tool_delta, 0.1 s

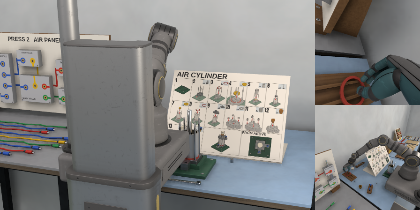R -57 560 1869, 0 100 0, -32 0 95, 13, tips 13 28 104, 17 50 105, 4 57 105. Base. Camera 1414, -1 27 96, 100 2 0

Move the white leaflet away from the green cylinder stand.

R500500500500500500493t500504500i500495500m500496500 B500500500
